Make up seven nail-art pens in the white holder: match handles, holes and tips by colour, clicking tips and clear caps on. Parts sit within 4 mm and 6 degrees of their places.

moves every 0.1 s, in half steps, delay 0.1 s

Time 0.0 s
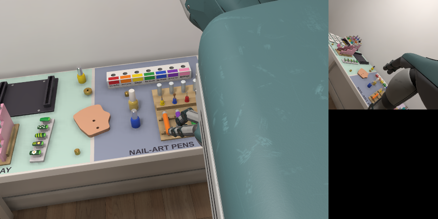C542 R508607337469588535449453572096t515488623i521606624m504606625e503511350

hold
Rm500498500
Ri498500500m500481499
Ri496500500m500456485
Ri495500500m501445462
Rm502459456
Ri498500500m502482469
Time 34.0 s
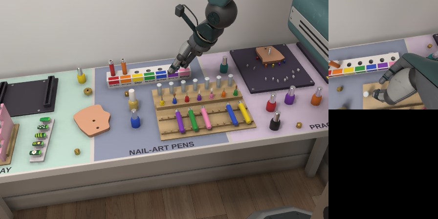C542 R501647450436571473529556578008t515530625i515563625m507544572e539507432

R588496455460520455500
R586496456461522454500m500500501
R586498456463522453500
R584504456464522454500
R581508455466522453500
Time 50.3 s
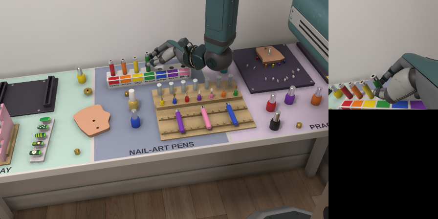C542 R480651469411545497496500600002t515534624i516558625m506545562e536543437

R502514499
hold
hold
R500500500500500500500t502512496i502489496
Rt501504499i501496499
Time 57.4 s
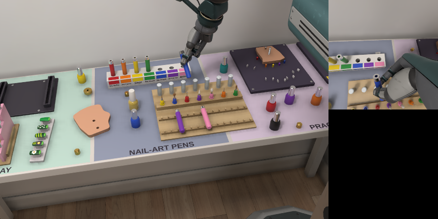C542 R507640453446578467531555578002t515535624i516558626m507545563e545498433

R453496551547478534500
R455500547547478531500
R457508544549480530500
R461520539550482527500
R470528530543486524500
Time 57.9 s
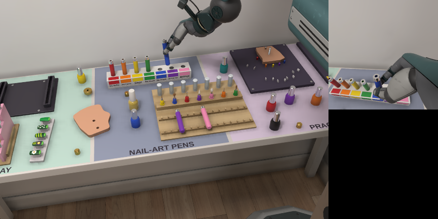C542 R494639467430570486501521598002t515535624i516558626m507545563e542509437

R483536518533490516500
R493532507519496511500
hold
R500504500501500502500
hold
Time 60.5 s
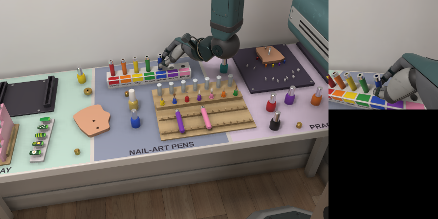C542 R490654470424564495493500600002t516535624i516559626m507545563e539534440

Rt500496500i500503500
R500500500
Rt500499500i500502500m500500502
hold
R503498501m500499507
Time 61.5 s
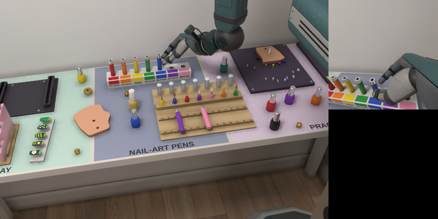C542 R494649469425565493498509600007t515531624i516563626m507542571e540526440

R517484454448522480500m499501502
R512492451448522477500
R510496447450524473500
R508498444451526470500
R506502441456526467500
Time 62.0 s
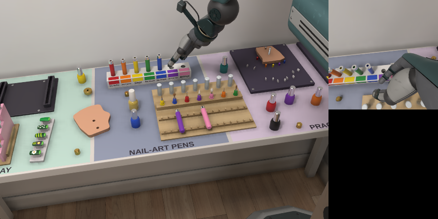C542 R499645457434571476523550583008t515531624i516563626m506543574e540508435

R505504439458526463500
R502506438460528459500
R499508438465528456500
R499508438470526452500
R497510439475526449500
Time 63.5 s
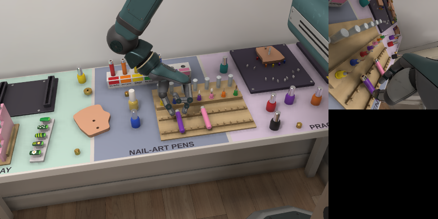C542 R502655416509591460599497516008t515531624i516563626m506543574e523537411

hold
hold
R500506500499500498500
R500514500501502497500
R502524499501502497500
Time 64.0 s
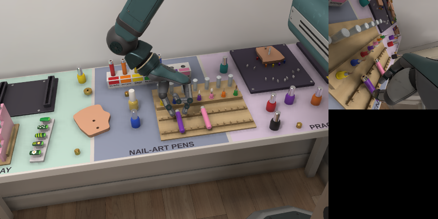C542 R502655417510591460599496515008t515531624i516563626m506543574e523538411

R502528499501502497500
R503526501
R501518502
hold
R500502500
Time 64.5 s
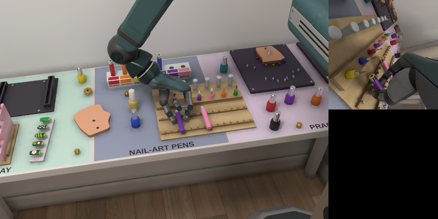C542 R502661417511591460599494514008t515531624i516563626m506543574e523546411

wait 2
Rt500504500i500494500
hold
Rt499504500i500493499
Rt500501500i500497499
Rt500506498i501492497m500500499
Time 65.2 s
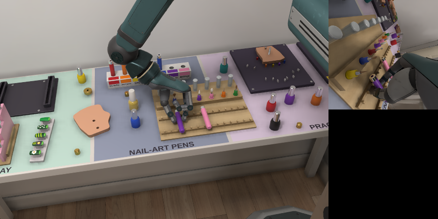C542 R502661417511591461599494514003t515533625i516559626m506543574e523546411

Rt501513496i502487495m500500497
Rt502516494i503484494
Rm500500497
R500490500499498503500m500500497
R501470502500498507500i502484494m500500497
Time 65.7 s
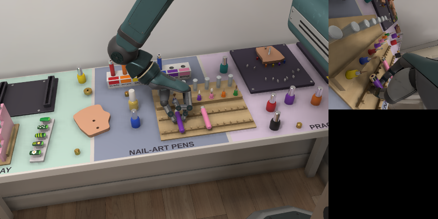C542 R502661417511591460599494515001t515534624i516558625m506544571e523546411

R501454512500496522500m500500497
R503450527499490542500
R506454542501486555500m500500497
R508462550506484559500
R505470554510484558500m500500497
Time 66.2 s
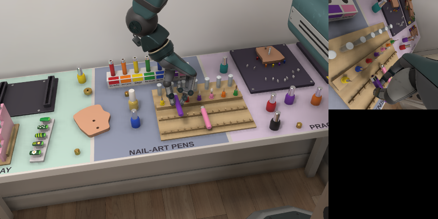C542 R501650424484590460594527522002t515534624i516557625m506544566e526521416

R504478555516482556500
R502482557521480556500m500501498
R502486557527480554500
R501490559532480551500
R500492560535480549500
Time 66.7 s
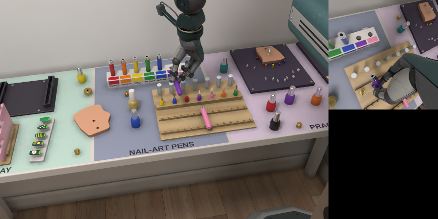C542 R501645439446578469564562546002t515534624i516557625m506545564e536503424

R501494562540480545500
R501496562545480542500
R503500561547482538500
R501502559551484536500
R500504558553484532500
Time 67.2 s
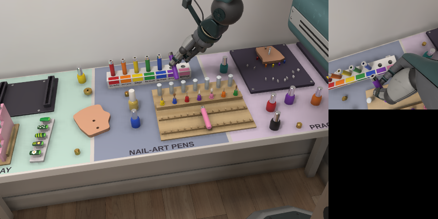C542 R500643456423562484529555578002t515534624i516557625m506545564e540507433

R499504556556486530500
R500508553557488527500
R500510546557490524500
R502514535549494520500
R502518521539496515500
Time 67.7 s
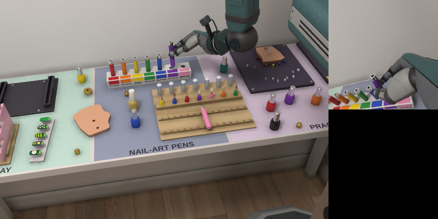C542 R499643469411546502509514599002t515534624i516557625m506545564e541527442

R502516511523498509500
hold
R501504502501500502500
R500502500501500502500
hold
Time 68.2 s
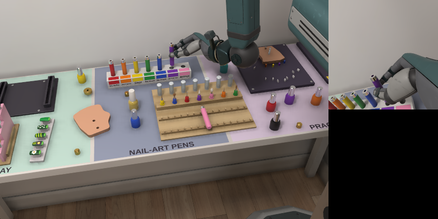C542 R499645472409541507507500600002t515534624i516557625m506545564e542538443

hold
R497506499
R496514498501498497500
R496518498
R500516500
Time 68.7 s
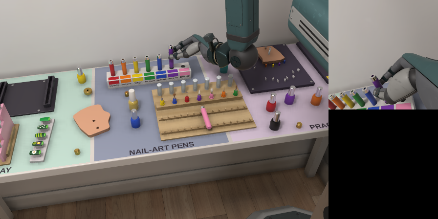C542 R499647471409541506507499600002t515534624i516557625m506545564e542540443

R500510500
hold
hold
hold
R501510502
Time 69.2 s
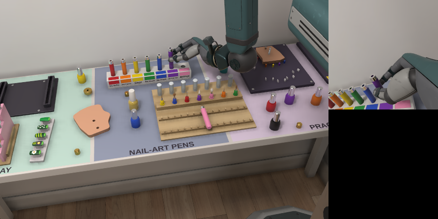C542 R498649471409542506506499600002t515534624i516557625m506545564e542542443

R501520502
R502524499
R502522499
R500512500
hold
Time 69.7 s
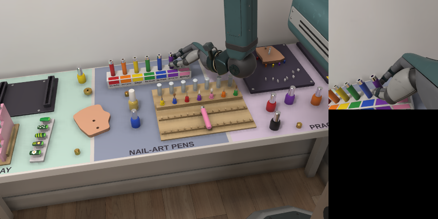C542 R499654471409542506506499600002t515534624i516557625m506545564e542547443

hold
Rt501511497i502488496m500500499
Rt501504499i501496499m500500499
Rt500499500i500501500m500500501
Rt500497500i499503500m500500501
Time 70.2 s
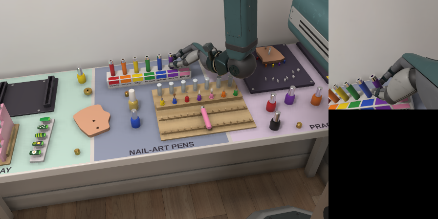C542 R499654471409542506506499600003t515534624i516558626m506545563e542547443

Rt500497500
hold
Rt501500500i500503500m500500501
Rt500501500m500501503
R503498501t500500501m500499506
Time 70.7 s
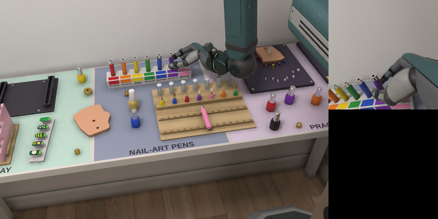C542 R499654471409542506506499600008t515531624i515562626m506545564e542547443

R515488497496502501500m500499504
R527478494489506498500t500499500m500497505
R530472484472508490500m500499504
R529474471456510484500m500499504
R526476460448512480500
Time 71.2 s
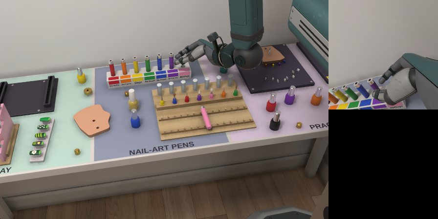C542 R504650469412546504511514598008t515530624i516563626m506543572e543539444

R524480453446512476500m500501502
R521482449446514474500m500501501
R520486448447514471500
R516488446448516470500
R515490444450518466500
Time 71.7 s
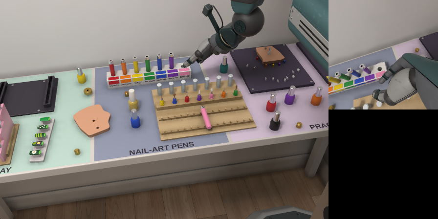C542 R511646456423563488531553579008t515530624i516563626m506544574e542513439

R515490444453518462500
R512492443456518460500
R511496442458518456500
R510498443461518454500
R510500443465518451500
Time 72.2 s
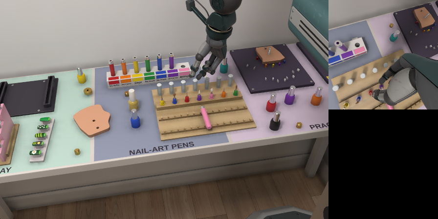C542 R516645440445578471563562546008t515530624i516563626m506544574e542500431

R508504444470518448500
R506508445473516446500
R506514448478514442500
R504522452482514442500
R502530460487512446500
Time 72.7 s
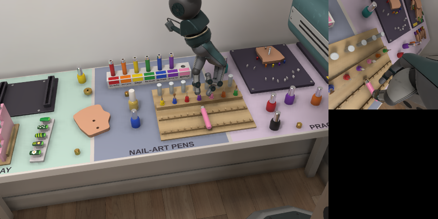C542 R519647425480588457592532522008t515530624i516563626m506544574e534506423

R501536473491508458500
R501536487495506472500
R502522496498504487500
R502508499
hold
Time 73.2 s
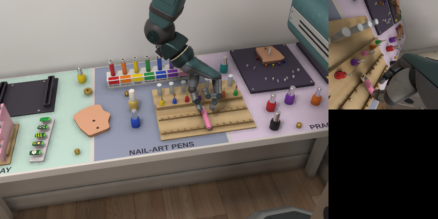C542 R520655420502588453599505515008t515530624i516563626m506544574e527525420

hold
R498506501499500498500
R497514499499500496500
R499524498
R497528499
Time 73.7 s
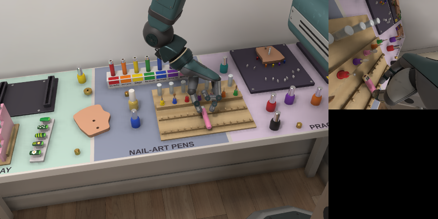C542 R520657420504588453599503515008t515530624i516563626m506544574e526528420

R499524498500500500500
R500518500
R500510500500500500500
hold
hold
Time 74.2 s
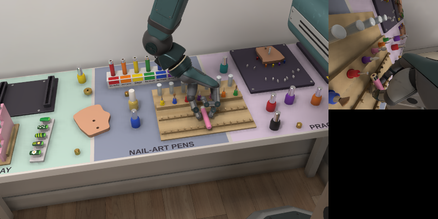C542 R520662419504588453599503515008t515530624i516563626m506544574e526534420

hold
Rt500504500i500494500
hold
Rt500504500i501494500
Rt500499500i501497499
Rt500505498i501492497m500500499
Rt501511496i502487495m500500497
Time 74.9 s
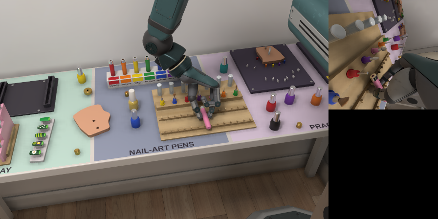C542 R520661419504588453599503515004t515533624i516559626m506544574e526534420

Rt501516495i502484494
Rm500500497
R498490501501500502500m500500497
R499474503502498506500m500500497
R500464510501496519500i503485494m500500497
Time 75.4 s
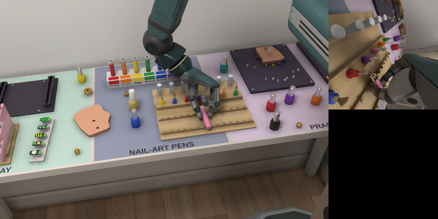C542 R520661419504588453599503515002t515534624i516557625m506544570e526533420

R500460524504492538500
R500462539508488550500t502514495m500500497
R499464549511486555500
R495470554518486555500m500500497
R492474556523484555500
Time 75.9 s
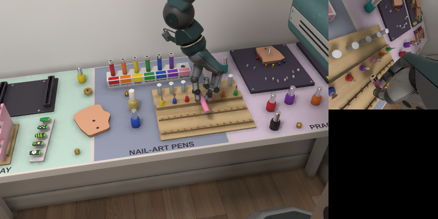C542 R518651427477587457590536524002t515534624i517557625m507544566e533511425

R492478556527482551500m500501497
R490480557531482549500
R490482557534480547500
R490484557539480544500
R490488560541480540500
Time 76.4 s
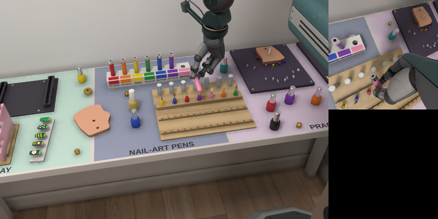C542 R515645443444578470560562550002t516534624i517557625m507545563e542500431

R491490562545482537500
R490492560548482535500
R492496556550482531500
R492498556552484527500
R491500554554486526500
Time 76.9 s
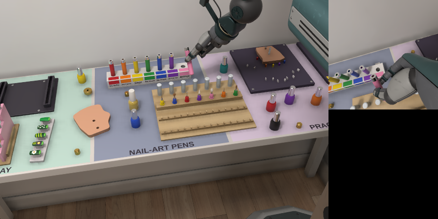C542 R511642459425565488529549582002t516534624i517557625m507545563e545507439

R491506552554488524500
R491512544555490521500
R494518533547492516500
R496524519537494511500
R501522509522498507500
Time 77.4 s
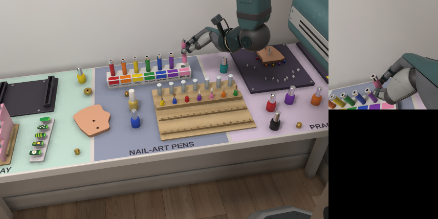C542 R508643472414551506513509599002t516534624i517557625m507545563e545528446

R502512503t503515495i502486495
hold
hold
hold
R499508498504500502500
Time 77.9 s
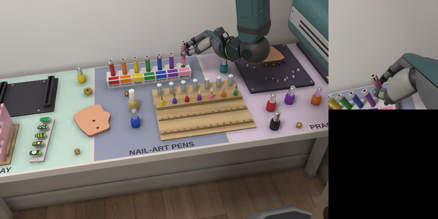C542 R508645473412547510511500599002t516534624i517557625m507545563e545536447

R498514497505498504500
R499518498
R500518500
R500512500500500500500
hold
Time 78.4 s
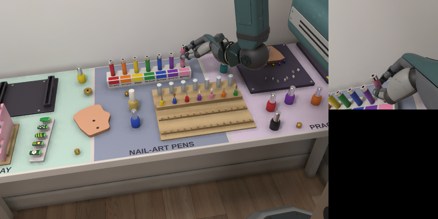C542 R508649473412546510511498599002t516534624i517557625m507545563e545541446

hold
R500508500
R501518502
R501524502
R500522500
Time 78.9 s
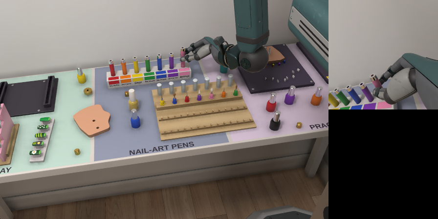C542 R508651473412546510511498599002t517534624i517557625m507545563e545543446

R502514499
hold
hold
hold
Rt501507498i500493498
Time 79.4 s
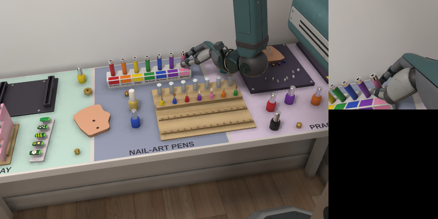C542 R508654473412546510511498599002t517534624i517557625m507545563e546546446

Rt499500500i500499500
Rt500498500i500502500
Rt500496500i500504500
Rt500496500
hold
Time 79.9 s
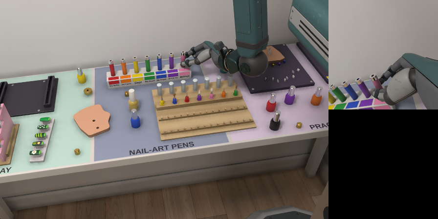C542 R508654473412546510511498599007t516531624i517561626m507545563e546546446

Rt499499500i499503500m500499505
Rm500499506
hold
Ri499501499
R506494498501500497500m500500502
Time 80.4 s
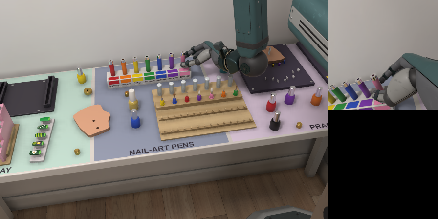C542 R508654473412546510511498599010t515529624i516564626m507544568e546546446

R518482495501500494500m500500502
R526474485505496482500m500500502
R528476469511486463500m500500502
R524480457515476451500m500500502
R521484449514470449500m500500502
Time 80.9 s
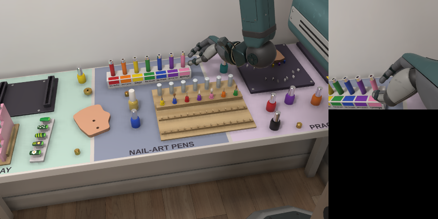C542 R514650468421561508503491600010t515529624i515565625m507544571e546538447

R519486446514468449500m499500502
R518488444514464452500m499500502
R515492444514462452500
R512494443512458453500m500500501
R511496444511456456500
